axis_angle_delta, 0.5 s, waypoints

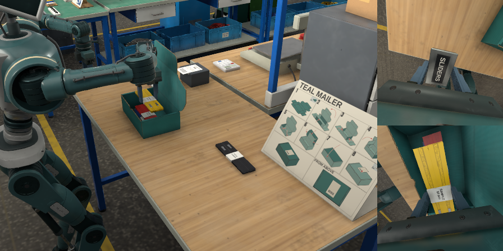R 462 -38 125, -2 -2 -100, 100 -1 -2, 53. L 294 268 145, 0 -2 -100, 12 -99 2, 55. Base. Camera 4 -1345 849, 37 76 -53, 89 -45 -1

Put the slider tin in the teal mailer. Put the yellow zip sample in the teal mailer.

right position: 0.6 3.2 0.1; rotation: 0.40 -0.20 0.89 1.1; gripper: 4.3
left position: 0.0 0.0 0.0; rotation: -0.97 0.18 -0.18 0.1; gripper: 4.6
base: 0.0 0.0 0.0
